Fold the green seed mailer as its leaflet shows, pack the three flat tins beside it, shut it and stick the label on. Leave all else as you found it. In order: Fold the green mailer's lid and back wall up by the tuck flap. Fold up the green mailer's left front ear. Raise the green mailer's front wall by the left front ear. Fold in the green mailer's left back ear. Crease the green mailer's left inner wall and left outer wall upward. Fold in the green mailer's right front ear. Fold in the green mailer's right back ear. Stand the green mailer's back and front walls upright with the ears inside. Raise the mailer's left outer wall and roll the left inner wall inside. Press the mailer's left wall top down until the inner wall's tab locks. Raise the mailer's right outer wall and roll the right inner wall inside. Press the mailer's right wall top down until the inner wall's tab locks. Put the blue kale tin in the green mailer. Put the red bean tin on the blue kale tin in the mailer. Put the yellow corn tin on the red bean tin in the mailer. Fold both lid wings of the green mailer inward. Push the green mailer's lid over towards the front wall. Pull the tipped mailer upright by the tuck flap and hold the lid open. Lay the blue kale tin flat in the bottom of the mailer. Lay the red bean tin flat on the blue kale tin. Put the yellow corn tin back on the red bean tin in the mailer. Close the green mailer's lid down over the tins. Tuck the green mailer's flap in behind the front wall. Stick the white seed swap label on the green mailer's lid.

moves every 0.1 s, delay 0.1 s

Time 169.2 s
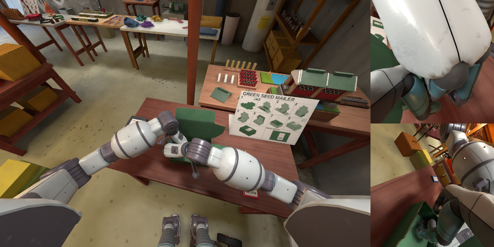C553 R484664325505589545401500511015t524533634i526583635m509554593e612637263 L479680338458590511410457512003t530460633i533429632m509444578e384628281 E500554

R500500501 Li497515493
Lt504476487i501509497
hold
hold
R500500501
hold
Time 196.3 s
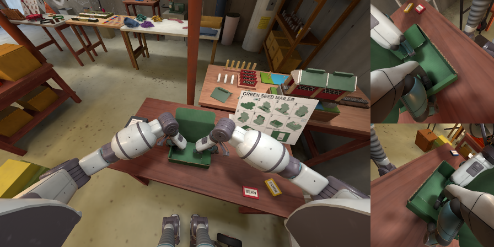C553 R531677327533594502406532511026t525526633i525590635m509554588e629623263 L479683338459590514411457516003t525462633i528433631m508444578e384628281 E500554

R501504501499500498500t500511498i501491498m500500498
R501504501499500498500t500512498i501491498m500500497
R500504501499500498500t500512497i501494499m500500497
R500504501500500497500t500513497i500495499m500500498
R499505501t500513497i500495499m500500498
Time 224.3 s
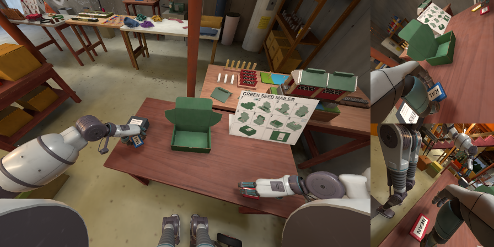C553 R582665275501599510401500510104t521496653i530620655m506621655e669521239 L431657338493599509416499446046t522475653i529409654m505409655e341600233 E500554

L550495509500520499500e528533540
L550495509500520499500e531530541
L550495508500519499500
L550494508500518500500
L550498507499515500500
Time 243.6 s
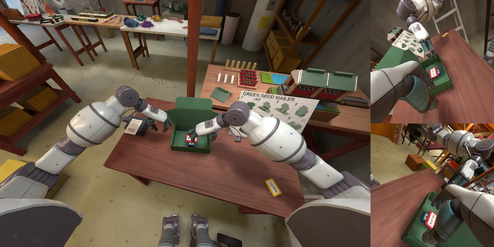C553 R524650335501599511400500503080t521508653i530609655m506609654e634617265 L464648351494600500400494497025t522465653i530420654m506419654e365616273 E500554

R539487468499492500500 L526512504500509504500
R536489470499492500500 L524515503500507503500i500497501
R523493481 L517518502500504502500
R508498493499498500500 L509518500
L503512500
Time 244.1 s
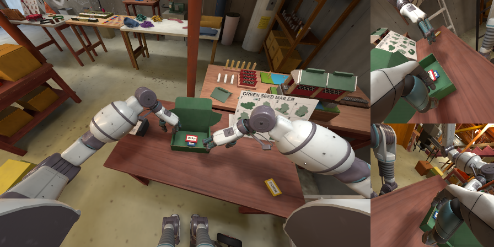C553 R540645322499599511400500492081t522507653i530609655m506609655e651600251 L475656353489599501401489509024t522464653i530420655m506420654e376620283 E500554

R499501501
hold
hold
L500500499
hold
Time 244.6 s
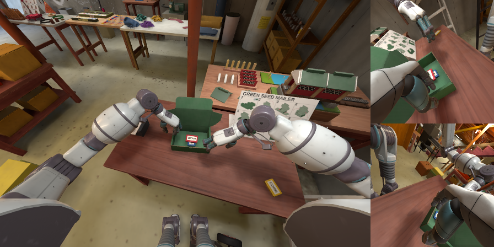C553 R540645322499599510400500491081t522507653i530609655m506609655e652600251 L476658352489599501401489509024t522464653i530420655m506420654e377621282 E500554

L499503500
L499507501
L499510500
L499509500
L499508500
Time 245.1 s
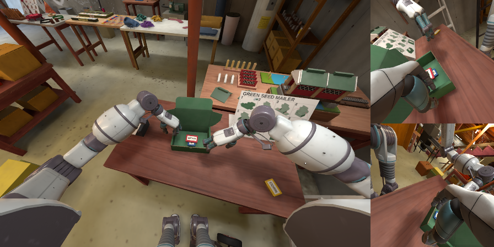C553 R540645322499599510400500491081t522507653i530609655m506609655e652600251 L475661352489599501401489509024t522464653i530420655m506420654e377622282 E500554

L500507500
L500507500
L500508500m500498501
L499510500
L498512500m500496502
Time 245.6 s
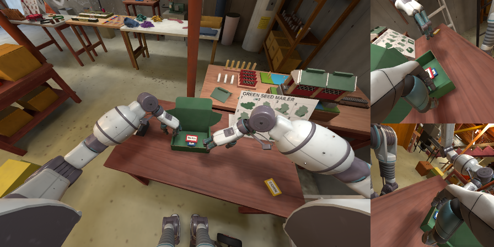C553 R540645322499599510400500491081t522507653i530609655m506609655e652600252 L475663353490599501401490509022t522464653i530421654m506423653e377623281 E500554

L498514500m500494503
L498515500i500497501m500493504
L497516500i500496501m500492505
Li500495502m499490506
Li501494502m499488507
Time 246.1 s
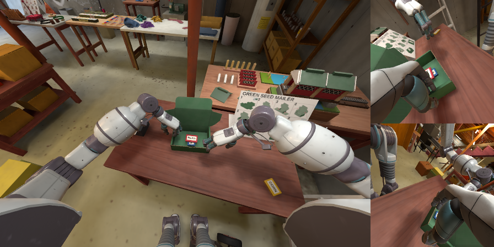C553 R540645322499599510400500491081t522507653i530609655m506609655e651600252 L476663353491600502401491509020t522464653i530423653m506425651e377623281 E500554

L496514500499500502500i501493502m499487507
Li501492502m499486508
Lm499485508
Li500494502m499483509
Li499501500m499481510
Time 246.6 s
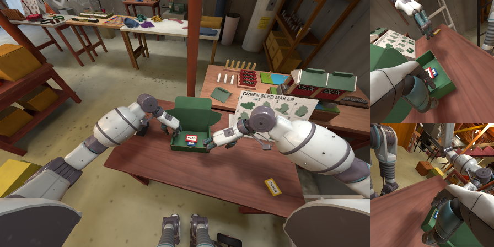C553 R540645322499599510400500491081t522507653i530609655m506609655e651600252 L476663353492600502401491509023t522464653i531416656m506426651e377623281 E500554

L496506500i499504499m499480510
L496496500m499478510
L497489500m499479509
L500483500m499481506
L501485500i500501500
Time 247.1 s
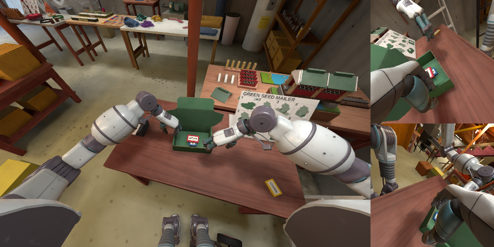C553 R540645321499599510400500491081t522507653i530609655m506609655e652600251 L475659352490600501401490509031t522464653i530419655m505407661e377622280 E500554

Lm500508497
Lm501514495
Lm501514494
Lm501508496
Lm500504498
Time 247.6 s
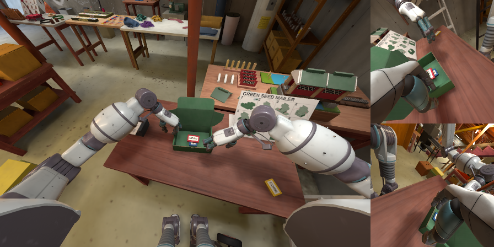C553 R540645322499599510400500491081t522507653i530609655m506609655e652600251 L475656353490599501401489509026t522464653i530420655m506417656e377621282 E500554

hold
R502502498
R504504496499498500500 L500501499
R507507492499497500500
R511511489498496501500
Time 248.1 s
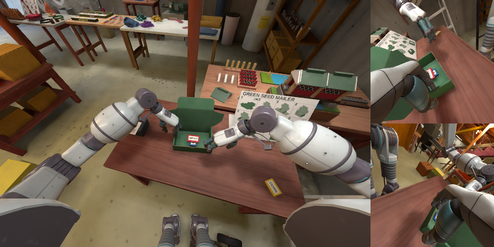C553 R541646321499600510401500490081t522507653i530609655m506609655e652599251 L475656352490599501401489509024t522464653i530420655m506419655e377621283 E500554

R514513486498495501500
R518514484498494501500e512481487
R521515481497494501500e514476486
R524516478497494502500e515472485
R526517476497493502500e515470485
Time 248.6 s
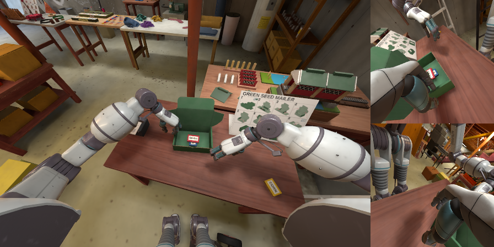C553 R550653312496600506402498480081t522507653i530609655m506609655e658591245 L475657353490599501401489509024t522464653i530420655m506419655e376621283 E500554

R528516475497493502500e515466486
R531514476497494503500e514463486
R533515474497494503500e514460487
R534514474498495503500
R535511476499496502500
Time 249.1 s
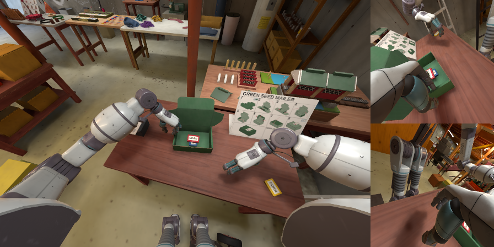C553 R566661299491600501405491469081t522507653i530609655m506609655e666572236 L475657352490599501401490509024t522464653i530420655m506419655e376621282 E500554

R536509478500497502500
R536508479500497501500
R537507480501497500500
R537505483
R537503485502498499500
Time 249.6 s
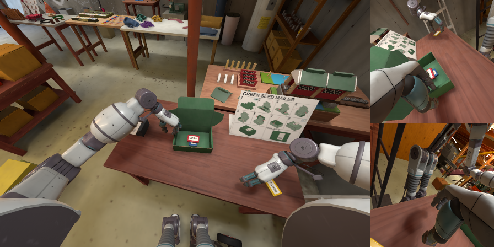C553 R585665288488599502407490464081t522507653i530609655m506609655e670547233 L475657352490599501401490509024t522464653i530420655m506419655e376621282 E500554

R535502488503498498500
R534501489502499498500e498464508
R531500491502499498500e497466508
R528500493502499497500e496471510
R525499495503499497500e496474507
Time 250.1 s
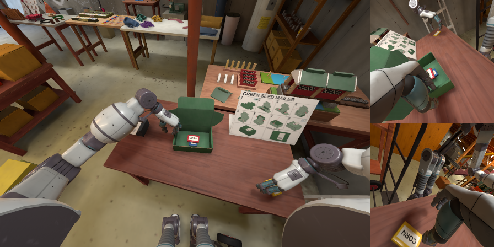C553 R603666282491599506408494461081t522507653i530609655m506609655e670527236 L475657352490599501401489509024t522464653i530420655m506419655e376621282 E500554

R522499496502499497500e496479507
R517499497502499497500e496485507
R512499498501499498500e497489506
R508498499501499499500e498492503
hold
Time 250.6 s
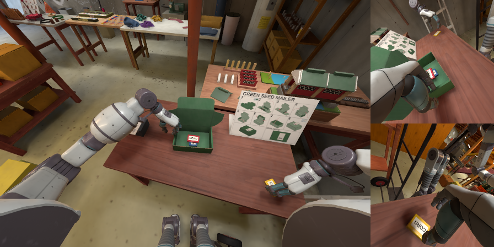C553 R613665281495599510408500460081t522507653i530609655m506609655e668516239 L475656352490599501401489509024t522464653i530420655m506419655e376621282 E500554

hold
hold
R503514501500507500500 L487491498500495498500
R506528502499513499500 L474482495500490496500t500504500i500496500m500496500
R505530501500511499500 L468478493500488495500t500507500i500493500m500493500
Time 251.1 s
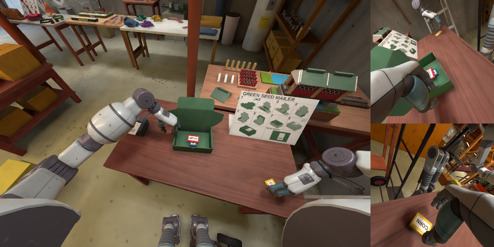C553 R614669281496599510406500466081t522507653i530609655m506609655e668517239 L471654352491600501400491504024t522464653i530420655m506419655e375620281 E500554

R502524500500506500500 L469479492500487495500t500510500i500490500m500490500e472491471
R501521501 L468479493500487495500t500511500i500489500m500489500e473489470
R500519501500501500500 L470481494500489496500t500511500i500490500m500490500
R500511500 L482487497500493497500i500493500
L494496498
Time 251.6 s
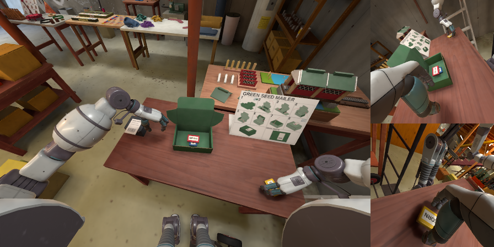C553 R615681281497599510404500474081t522507653i530609655m506609655e670531236 L456643349500600500401500483054t521479654i530405655m506405655e360614266 E500554

hold
L500500501
hold
hold
Rt500503500i500496500m500497500
Rt500507500i500493500m500493500
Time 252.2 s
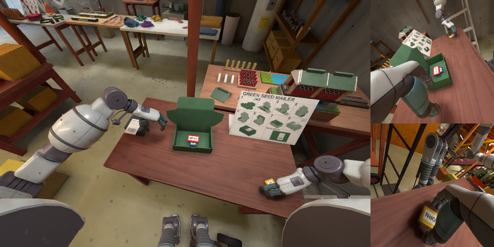C553 R615681281497599510404500473081t522507653i530609655m506609655e670532236 L455643348500600500402500482058t521481654i530403655m506403655e358613265 E500554

Rt500510500i500490500m500490500
Rt500511500i500489500m500489500
Rt500510500i500488500m500489500
Rt500509500i500488500m500489500
Rt500509500i500488500m500489500
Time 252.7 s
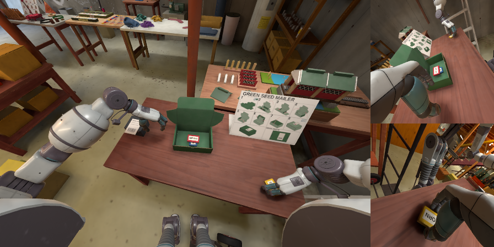C553 R615681281497600509404500473051t522522653i530594655m506593655e670532236 L455643348500600500402500482058t521481654i530403655m506403655e358613265 E500554

Rt500499500i500498500m500499500
Rt500511498i500494499m500497499
Rt502526494i500486496m500493497
Rt503537490i500478494m500488496
Rt503534490
Rt503537490i499475494m500485496
hold
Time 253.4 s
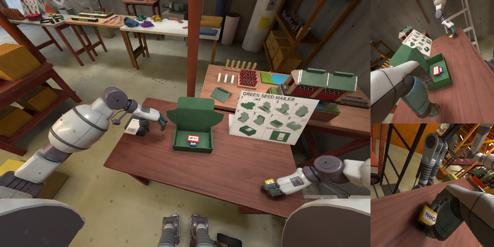C553 R615681281497600509404500474045t522525653i530591654m506591655e670532236 L455643348500600500402500482058t521481654i530403655m506403655e358613265 E500554

hold
hold
hold
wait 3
R500486503
R500471505t502537489
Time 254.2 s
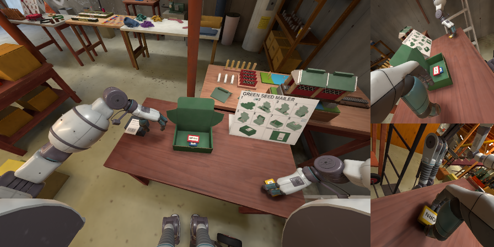C553 R615679281497599510404500473045t522524653i529590655m505590655e670530236 L455643348500600500402500482058t521481653i530403655m506403655e358613265 E500554

R501463505e494458509
R500464504
R500464505
R500467505
R500479502
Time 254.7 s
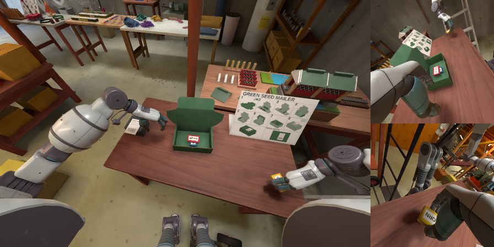C553 R616661284498599510404500474045t522524653i529590655m505590655e667513239 L455643348500600500402500482058t521481653i530403655m506403655e358613265 E500554

hold
hold
hold
hold
hold
hold
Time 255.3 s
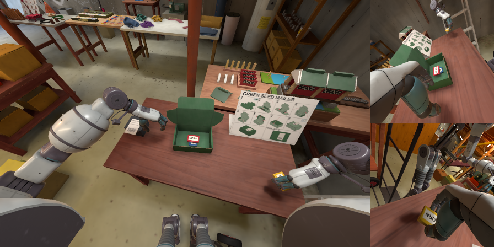C553 R615658284497599510404500474045t522524653i529590655m505590655e666508238 L455643348500600500402500482058t521481654i530403655m506403655e358613265 E500554

R498500500
R493501500t501537489
R488502500
R483502500e502509499
R479502500e504512494
R475503500e505516493
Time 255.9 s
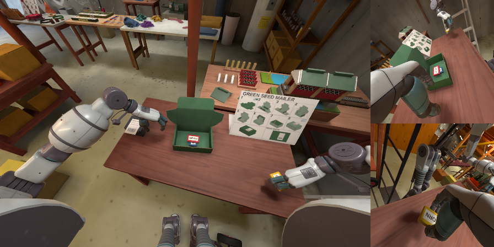C553 R611659284497600510404500473045t521524653i529590655m505590655e666510238 L455643348500600500402500482058t521481654i530403655m506403655e358613264 E500554

R473503502e505520494
R470503502e505522495
R468502503e504525497
R465501505e505529495
R464500507e504535494
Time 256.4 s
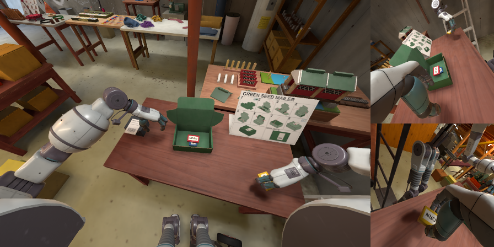C553 R594661285497600509404500473045t521524653i529590655m505590655e669525235 L455643348500600500402500482058t521481654i530403655m506403655e358613265 E500554

R462499509e504540494
R462499511501501500500
R463497515501502500500
R464496516500503501500
R466495518500505501500
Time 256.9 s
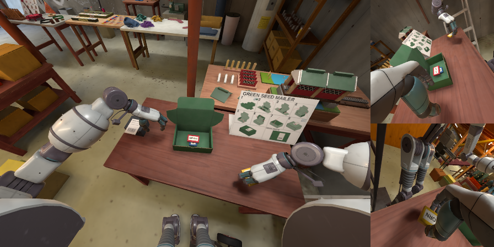C553 R576660290498599510403500475045t521524653i529590655m505590655e670543234 L455643348500600500402500482058t521481654i530403655m506403655e358613265 E500554

R468494520500506500500
R470492520500506500500
R472491521501507500500
R473490522501508500500e489543505
R475489522500508500500e487543506
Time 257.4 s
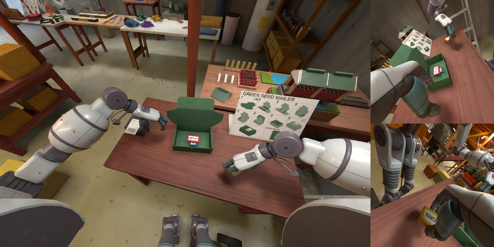C553 R560656301498599510401500485045t521524653i529590655m505590655e667567235 L455643348500600500402500482058t521481654i530403655m506403655e358613265 E500554

R477488521500509500500e487539507
R479487521501509500500e487533509
R480488519501509501500e486531509
R482487518501508501500e486526510
R485488516500508500500e487523510 L500500500
